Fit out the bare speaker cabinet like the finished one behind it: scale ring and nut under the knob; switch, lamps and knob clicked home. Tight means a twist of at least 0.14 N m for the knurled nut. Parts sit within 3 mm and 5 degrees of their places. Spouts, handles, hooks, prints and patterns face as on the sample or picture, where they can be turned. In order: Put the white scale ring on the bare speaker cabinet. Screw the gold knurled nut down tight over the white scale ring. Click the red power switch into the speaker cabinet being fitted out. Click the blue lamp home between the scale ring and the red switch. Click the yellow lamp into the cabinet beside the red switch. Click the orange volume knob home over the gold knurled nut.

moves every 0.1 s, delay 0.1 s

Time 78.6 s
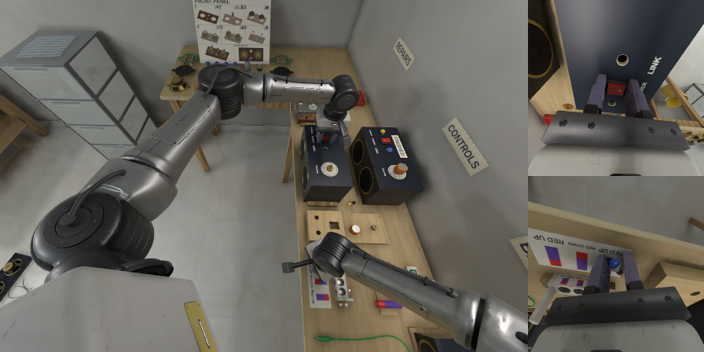C560 R542663267500600500461500592019e585565221 L556631365500600499400500503032e475577354

L499504500
hold
L499503500
hold
hold
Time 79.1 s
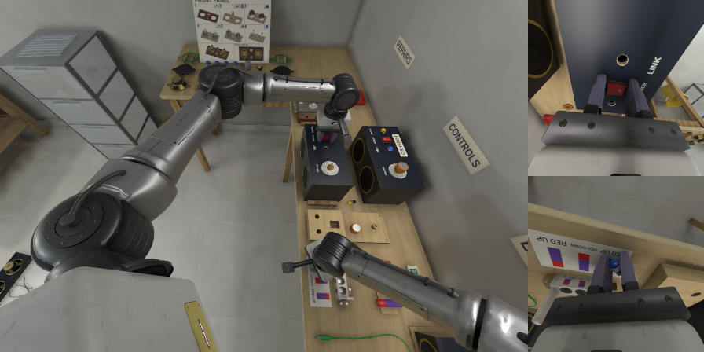C560 R541663267500600500461500592016e585565221 L556631365500600499400500503032e475577354

hold
R500501501
R500501502
hold
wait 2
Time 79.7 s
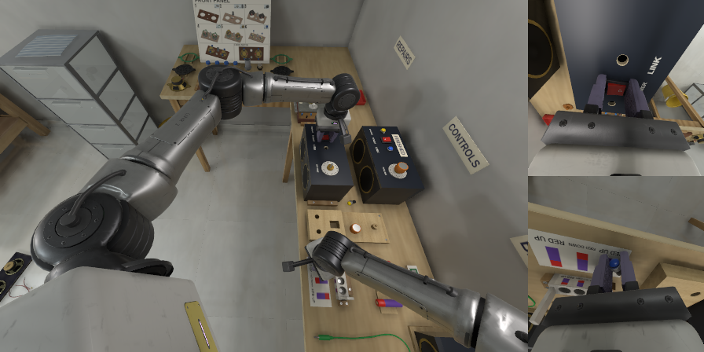C560 R542663267500600500461500592016e585565221 L556631365500600499400500503032e475577354

L500501500
L500498500
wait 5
L500498500500500500515
hold
hold
L500498500
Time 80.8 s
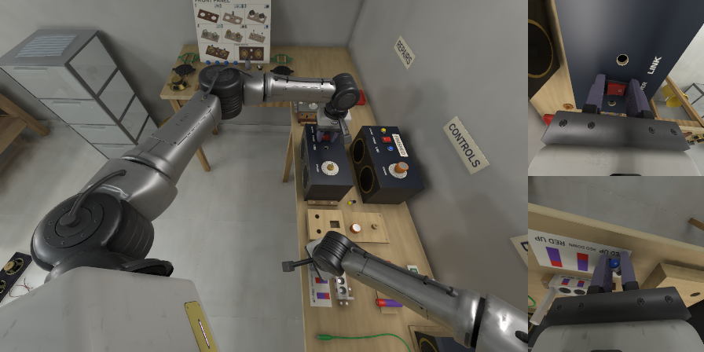C560 R542663267500600500461500592016e585565221 L556631365500600499400500503039e476577354

hold
hold
R500499500 L500495500
R500496500 L500484500
R503488506 L500474500
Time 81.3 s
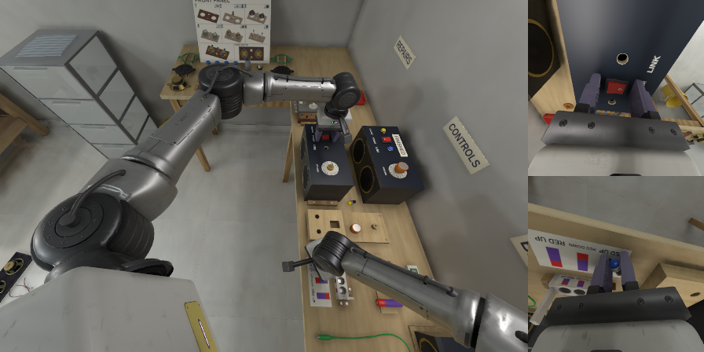C560 R542663267500600500461500592016e585565221 L556630365500600499400500503047e475577354

R509478515 L500472501
R516475527 L500478501
R522481537 L500489500
R523492539e493505511 L500497500
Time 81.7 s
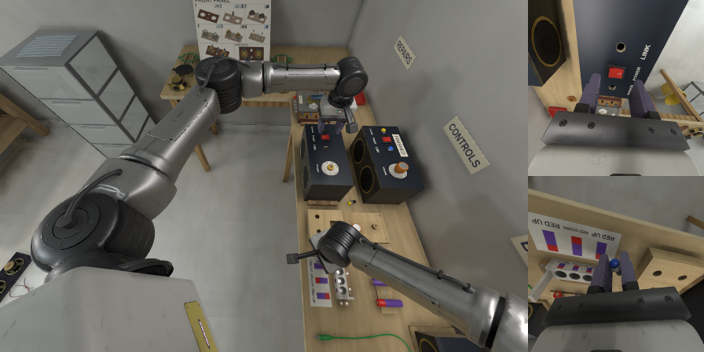C560 R545656273500600500461500592016e585561220 L556620365500600499400500503047e475572355

R520503534e493510511
R513508522500500500500e494513510
R505508509e497510505
R501505502e499502501
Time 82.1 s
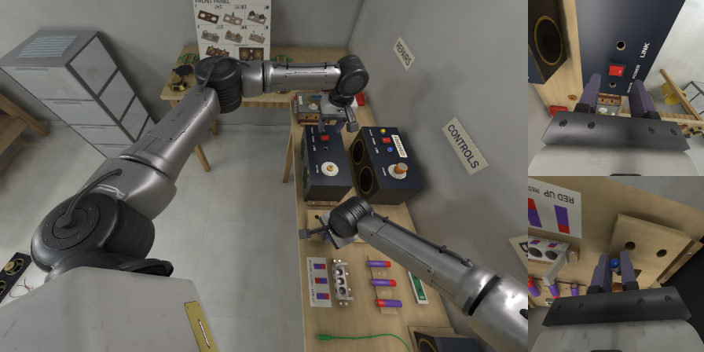C560 R553656286500600499461500592016e582565224 L556620365500600499400500503047e475573354

hold
R500501500
hold
hold
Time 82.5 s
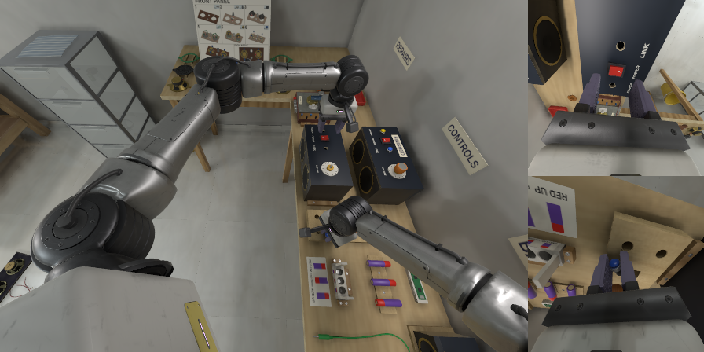C560 R553657287500600500461500592016e582566225 L556620365500600499400500503047e475572355

R500501500500500500510
hold
hold
hold
hold
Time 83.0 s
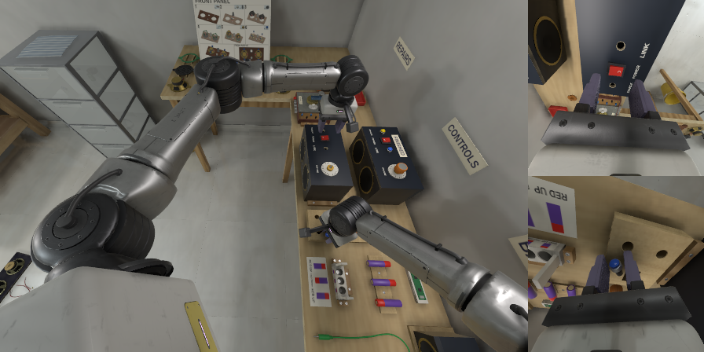C560 R553657287500600500461500592026e582566225 L556620365500600499400500503047e475572355

hold
R501500500500499500500
R503500502500496500500
R507500505500493500500
R512500508500491500500
R513501508500491500500
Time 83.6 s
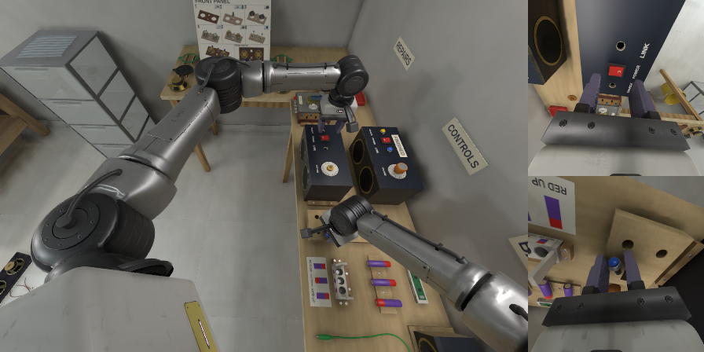C560 R555657288500600500456500590026e582567225 L556620365500600499400500503047e475572355

R509501505500492500500
R505501503500494500500
hold
hold
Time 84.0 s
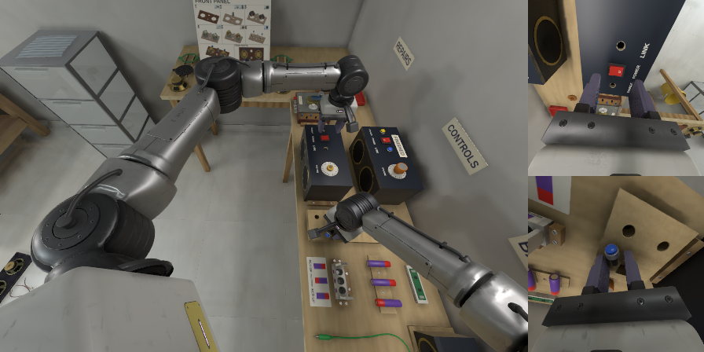C560 R559658290500600500446500584026e582569225 L556620365500600499400500503047e475572355

R500500500
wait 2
R500499499500501500500
R500499499500502500500
R500499499501503500500
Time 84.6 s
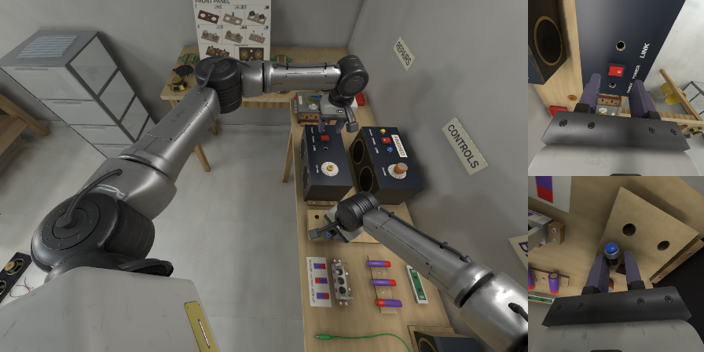C560 R559657290500600500447500585026e582569225 L556620365500600499400500503047e475572355

hold
R500500500500501500500
hold
hold
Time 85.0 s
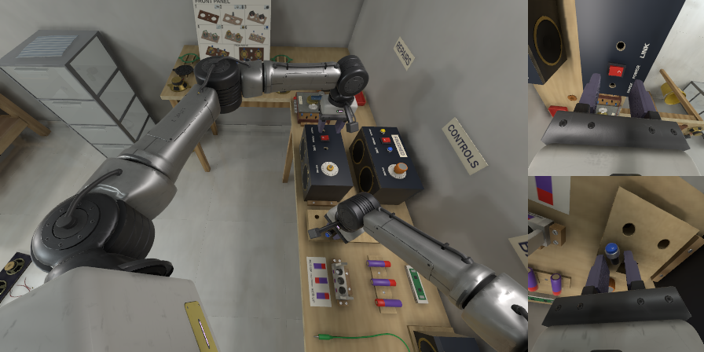C560 R559657290500600500449500586026e582569224 L556620365500600499400500503047e475572355

hold
R500500500500500500474
hold
hold
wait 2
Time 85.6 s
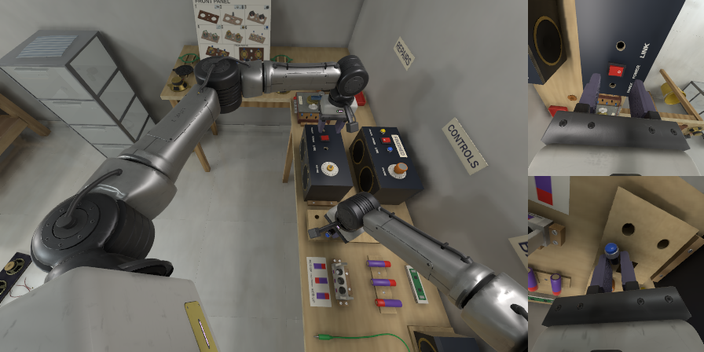C560 R559657290500600500449500586012e582569224 L556620365500600499400500503047e475572355

hold
hold
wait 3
R500497500 L497499495497497499483
R499493500500501500500 L493497487493494496500
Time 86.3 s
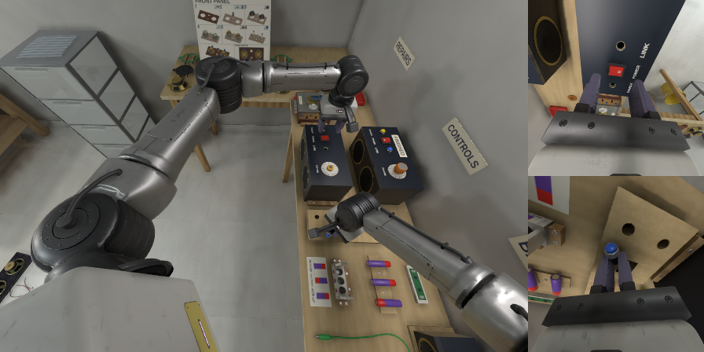C560 R559657290500600500449500586010e582569224 L556620365500600499400500503047e475572355

R496487503501503500500 L484494471486488492500
R492481507503508502500e499486501 L474490456478481489500e452506512
R486475511506519505500 L467487446472478489500
R482472515508529508500 L464484442469477491500
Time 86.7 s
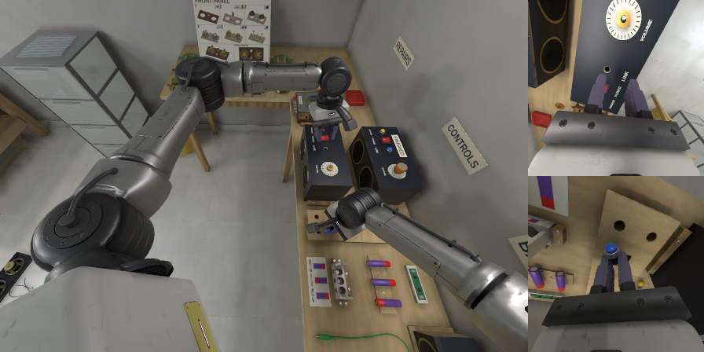C560 R557651292498600503456496590010e582565224 L548616352514596478402510481030e463574358

R480471516509536512500e503487494 L464483439467479493500
R479470517510539515500e503487494 L465484441468481494500
R479469518509541517500e503486493 L471488449475486496500
R480468518507540519500e502487494 L478493460484492498500
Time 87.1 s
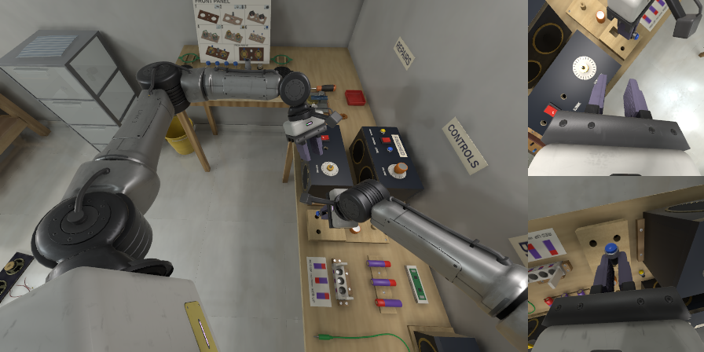C560 R548638299487597521509480598010e583559222 L534610328535577447413504450030e439578359

R480468518506539521500 L489498475492497499500
R481468517505538522500 L498502487
R481471516504535523500 L501503495499500500500
R484475514503531522500e499489498
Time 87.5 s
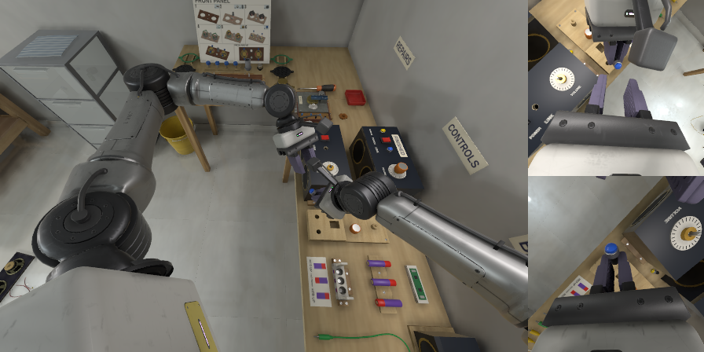C560 R540625306475589539564485575010e584554220 L530609318538571441416500446030e431578358

R488483510502522517500 L500500500
R493490505500513510500
R498496502500505505500
hold
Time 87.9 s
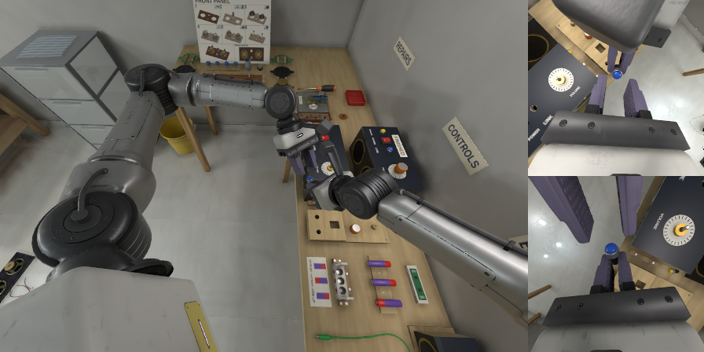C560 R535619310470582548584499554010e584551220 L530610318538571441416500446030e432579358

hold
hold
L501502499
L502505496
L505510492
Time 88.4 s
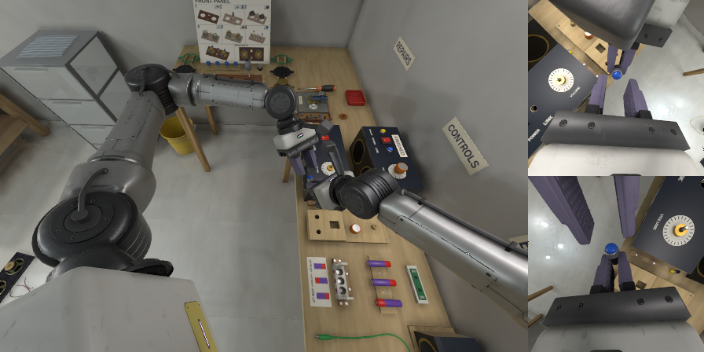C560 R535619310469582549584500554010e584551219 L530610318538571441416500446030e432579358

L506513490
L506511491499500500500
L503507494
L501503498
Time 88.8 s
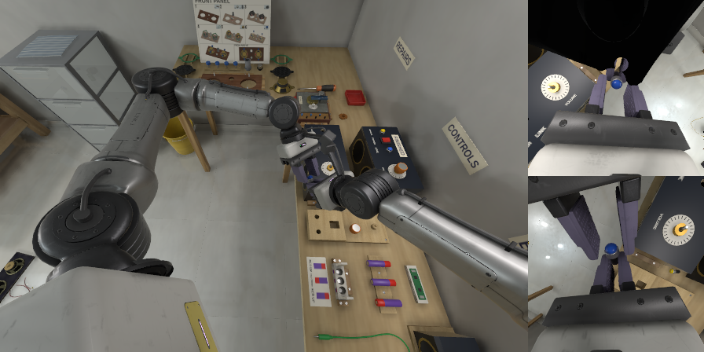C560 R536619310469582549584500554010e584551219 L533615314538570440416500446030e435581358

hold
L500500500
hold
L500500500500500499470
hold
L500500500500500500500
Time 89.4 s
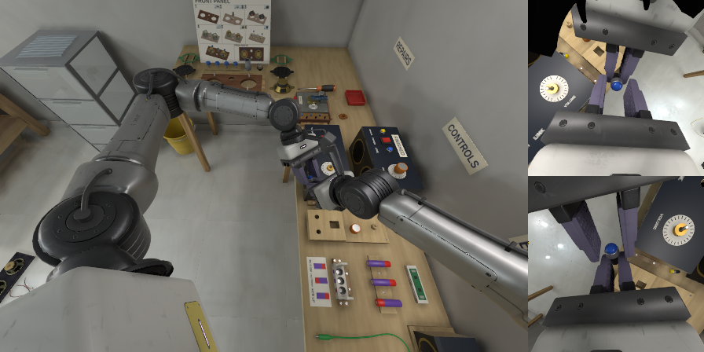C560 R536619310469582549584500554010e584551219 L533615314538570440416500446030e435581358

hold
R500500500
hold
hold
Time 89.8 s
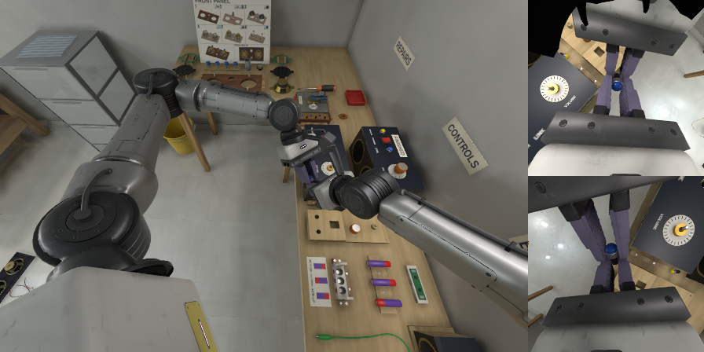C560 R535619310469582549584500554010e584551219 L533615314539570440416500446016e435581358

hold
R500500500500501500517
hold
hold
hold
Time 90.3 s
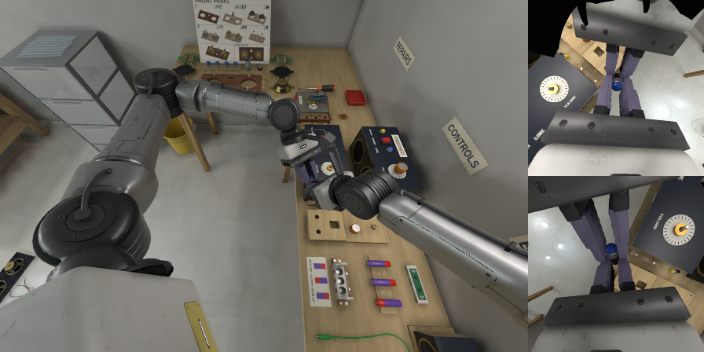C560 R535619310469582549584500554010e584551219 L533615314538570440416500446016e435581358

hold
hold
R502498498 L499498502
R505493493 L498495505
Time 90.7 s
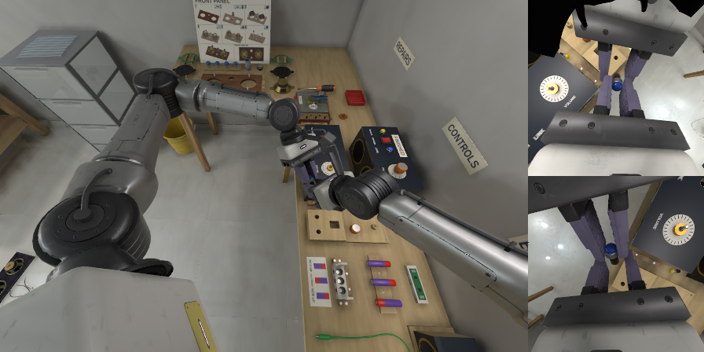C560 R535619310469582549585500553027e584551219 L533615314538570440416500446016e435581358

R512491490501498498500 L498493510500498502500
R521493491503494495500 L501494515500495505500
R530499496506486489500 L507497520499488513500
R537505502510476481500e511514487 L513503523499478522500e519490503
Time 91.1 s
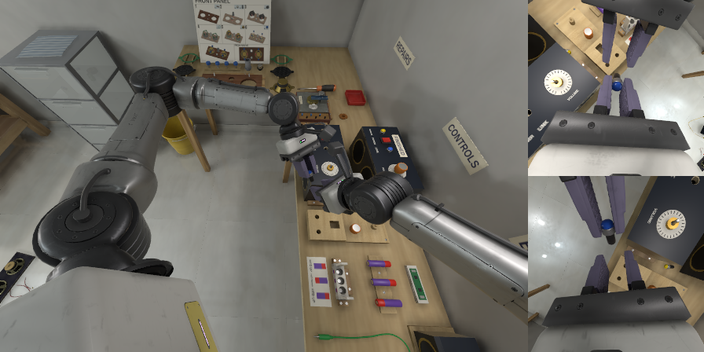C560 R540616307470582549582496556027e587550214 L532613318538571441418497443016e434580358

R541510507514469474500e509517490 L517507525499469528500
R542512508515465470500e508519491 L518507526500464530500
R541513508514463468500e506519494 L517508526501461530500
R540511508513463468500e505516494 L517508526502460528500
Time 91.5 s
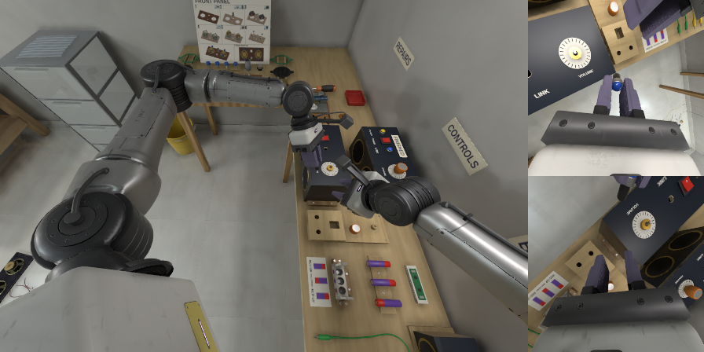C560 R556619308477582553546461580027e591557210 L538615328531583454452471417016e443576359

R541510508512463467500e504515495 L517507526504458526500
R542509508511463466500e503515497 L517507526505457524500
R536513507510463465500e502514497 L517507526507456521500
R524521504509463465500e500512502 L517507526508455518500
